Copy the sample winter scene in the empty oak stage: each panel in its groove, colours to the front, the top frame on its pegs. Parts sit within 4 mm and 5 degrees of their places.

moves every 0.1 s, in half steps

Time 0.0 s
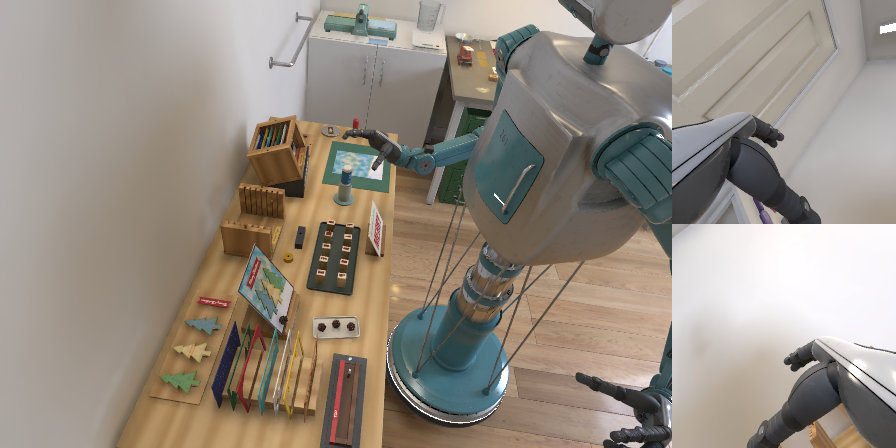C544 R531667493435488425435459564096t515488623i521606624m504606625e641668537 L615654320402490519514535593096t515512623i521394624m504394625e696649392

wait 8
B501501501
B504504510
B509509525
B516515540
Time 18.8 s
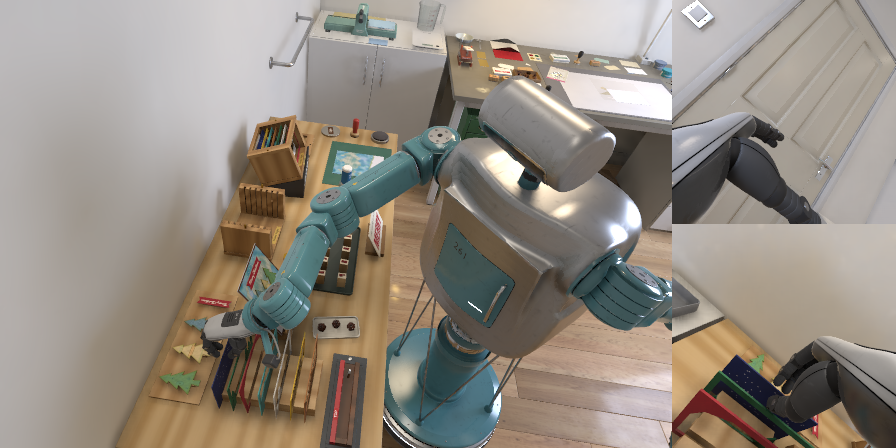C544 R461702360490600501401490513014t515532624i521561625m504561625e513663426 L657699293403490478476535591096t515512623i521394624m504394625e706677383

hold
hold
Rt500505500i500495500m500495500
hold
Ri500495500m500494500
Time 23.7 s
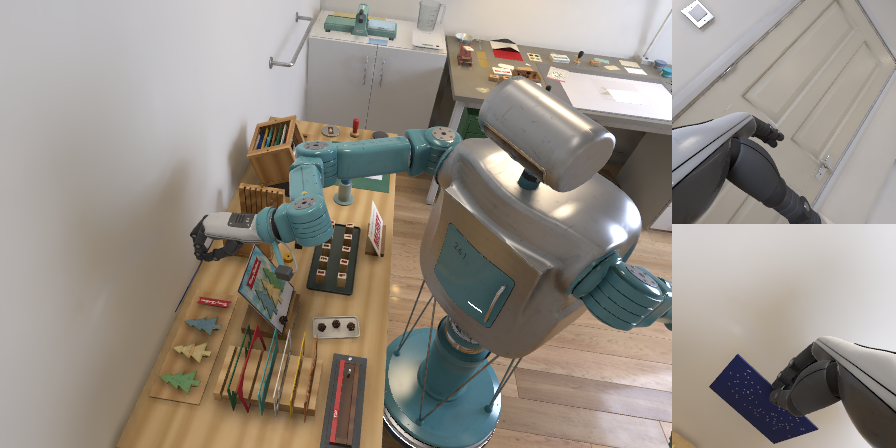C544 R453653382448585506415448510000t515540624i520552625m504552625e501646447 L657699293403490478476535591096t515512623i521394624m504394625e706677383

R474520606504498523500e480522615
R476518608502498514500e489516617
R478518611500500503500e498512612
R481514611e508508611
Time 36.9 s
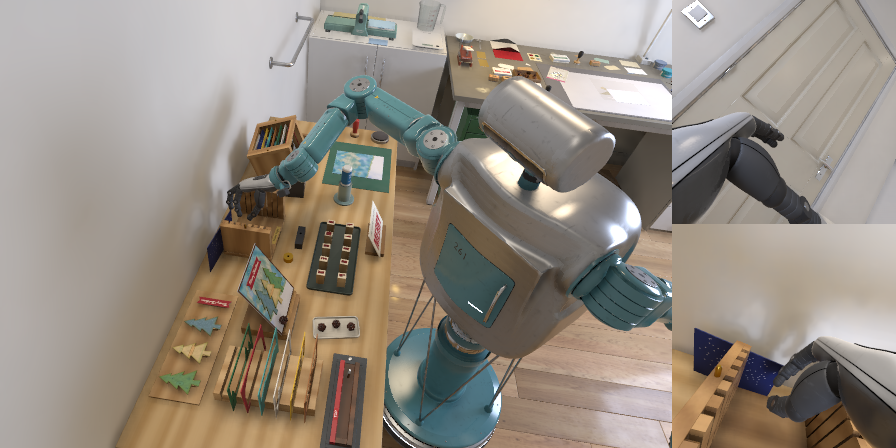C544 R453707467475594475408485535031t515532624i521561625m504595625e529646528 L657699293403490478476535591096t515512623i521394624m504394625e706677383

R491470505511496498500m500488500
R490470504513496496500m500488500
R487470501514496495500m500488500
R487474498514496495500m500488500
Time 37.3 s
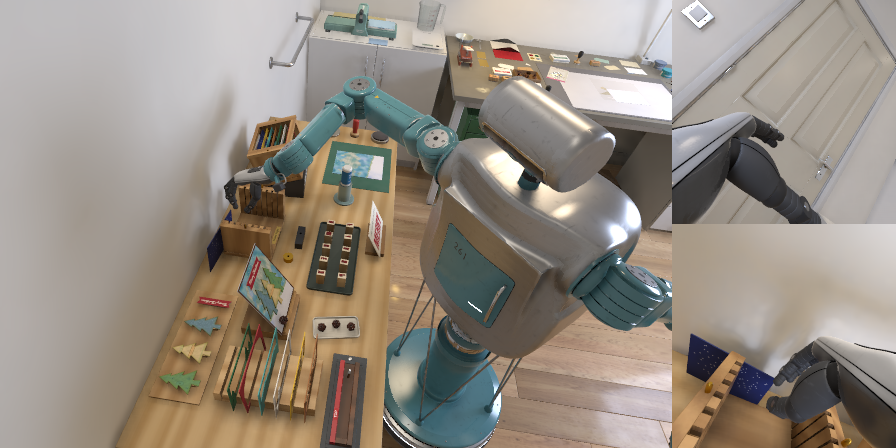C544 R451701468479596484406485531025t515531624i521562625m504580625e528646527 L657699293403490478476535591096t515512623i521394624m504394625e706677383

R486480494513496496500m500488500
R485486492511496498500m500488500
R486492491511496498500m500488500
R489496491509498498500t500504499i500498499m500501499
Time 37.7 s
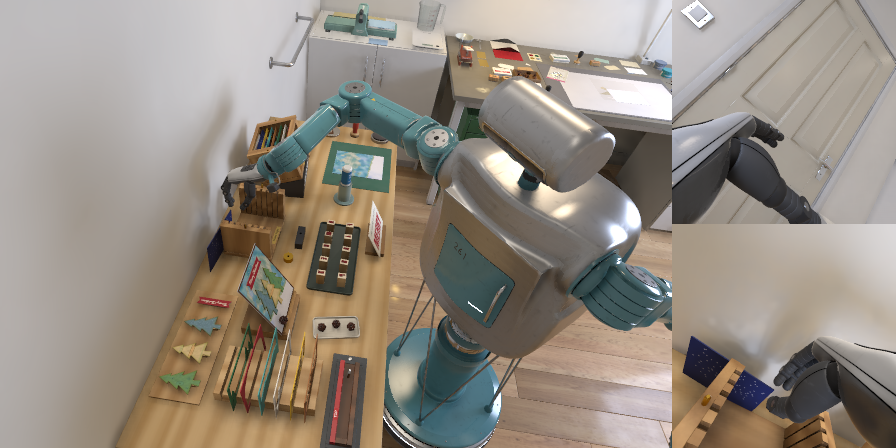C544 R449698466481598491405484526017t515531624i521562625m504566626e525648524 L657699293403490478476535591096t515512623i521394624m504394625e706677383

R489496491507498499500t499500500i500501500m500498500
R489498488507498499500t500501500i500499500m500499500
R489500488507498499500t501506498i500496499m500494499e484500485
R489502488507498499500t501513496i500491497m500493498
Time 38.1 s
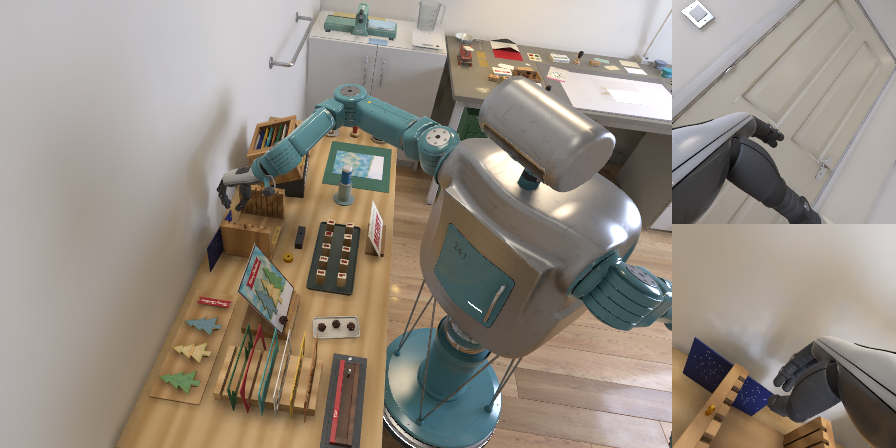C544 R446698464482598496404484524011t516536623i521559624m504564625e521649521 L657699293403490478476535591096t515512623i521394624m504394625e706677383

R491500490t500498500i500501500m499500500
R491504490504498499500t499493502i500505502m500500501
R491504490506498497500
R489502488507498499500
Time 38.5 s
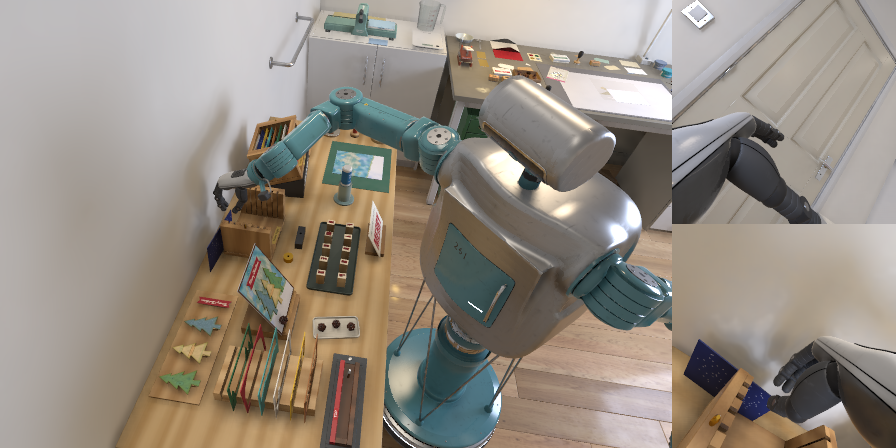C544 R444699462484599500404484523015t515532624i521562626m504563625e518650518 L657699293403490478476535591096t515512623i521394624m504394625e706677383

R489502488
R491502490504500499500
R491502490506500500500
R492502488506498500500
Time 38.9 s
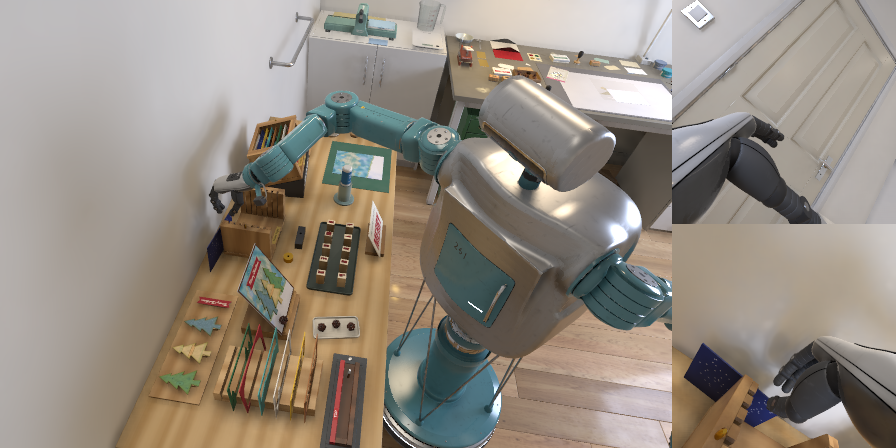C544 R442699460484599503404483521016t515531624i521562626m504563625e516651514 L657699293403490478476535591096t515512623i521394624m504394625e706677383

R495502494
hold
hold
hold
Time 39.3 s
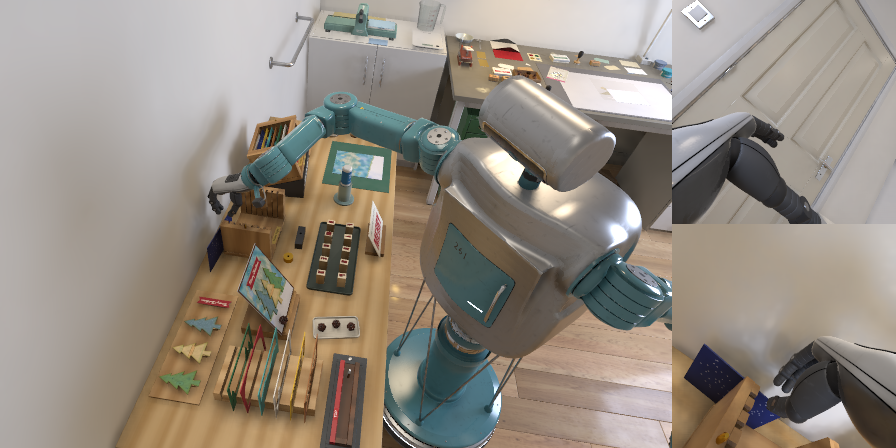C544 R442699459484599504404483521016t515531624i521562626m504563625e515651513 L657699293403490478476535591096t515512623i521394624m504394625e706677383

hold
hold
hold
R499508501
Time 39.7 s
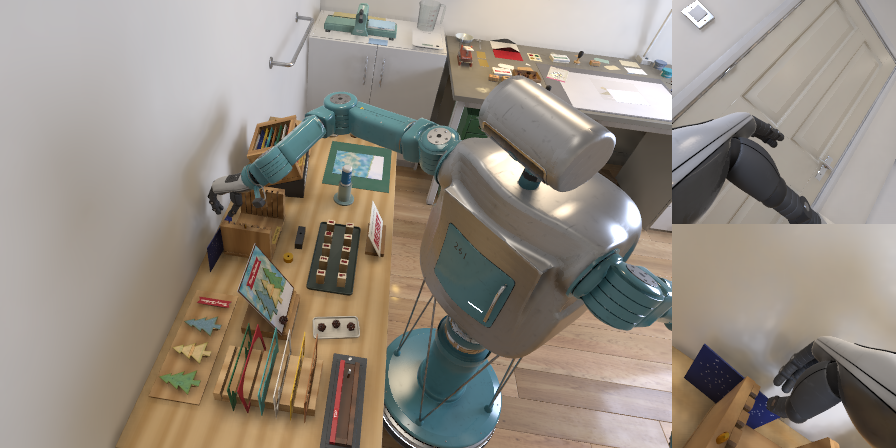C544 R442699459484599504404483521016t515531624i521562626m504563625e515651513 L657699293403490478476535591096t515512623i521394624m504394625e706677383

R499514501
R500520500
R500522500
R500522500
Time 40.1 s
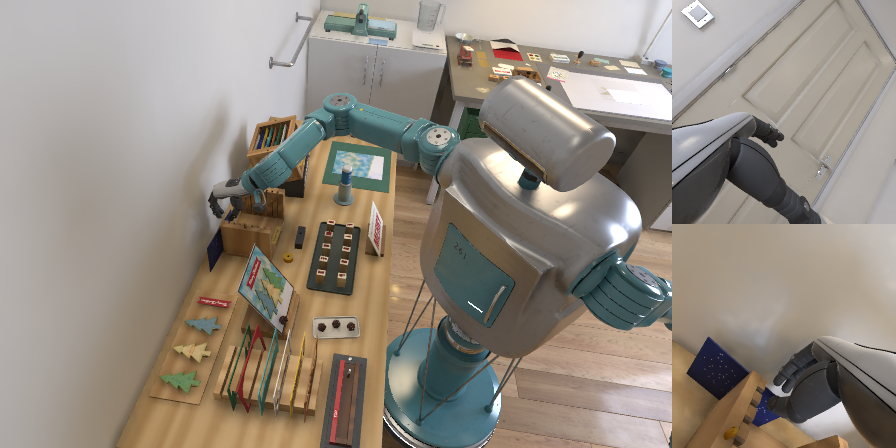C544 R442704459484599504404483521016t515531624i521562626m504563625e515652513 L657699293403490478476535591096t515512623i521394624m504394625e706677383

R500518500
R500510500
hold
hold
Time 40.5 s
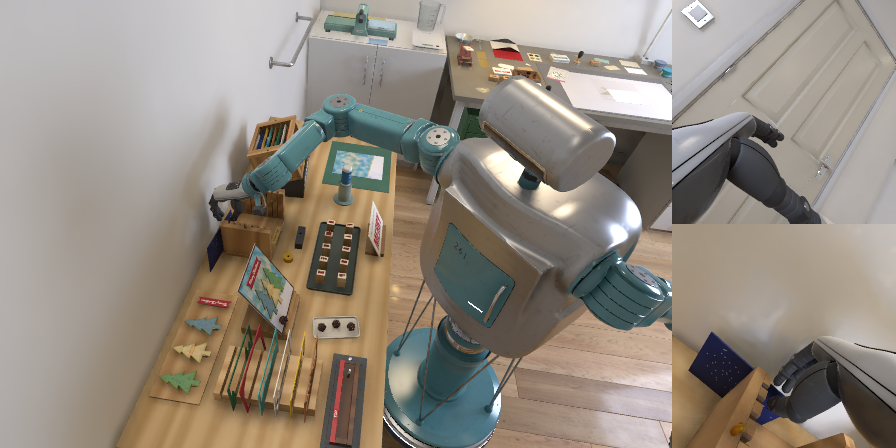C544 R442705459484599504404483521016t515531624i521562626m504563625e515653513 L657699293403490478476535591096t515512623i521394624m504394625e706677383

hold
hold
hold
hold
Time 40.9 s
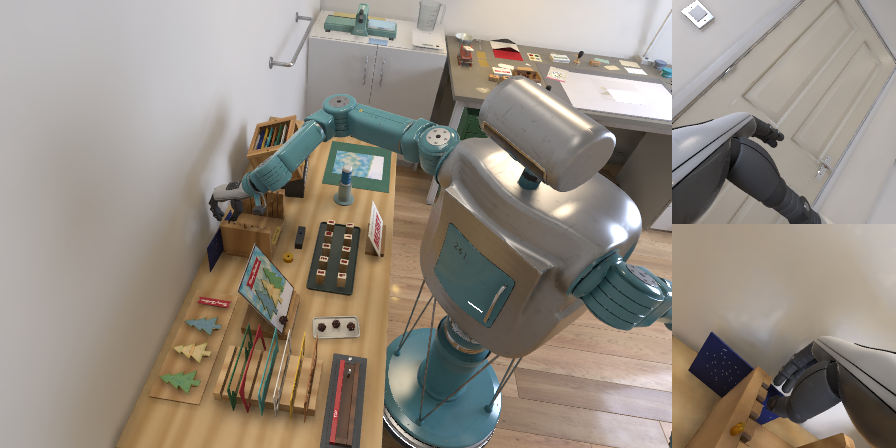C544 R442705459484599504404483521016t515531624i521562626m504563625e515653513 L657699293403490478476535591096t515512623i521394624m504394625e706677383

Rt500506500i500494500m500495500
hold
Ri500493500m500495500
Rt500505500i500493500m500495500
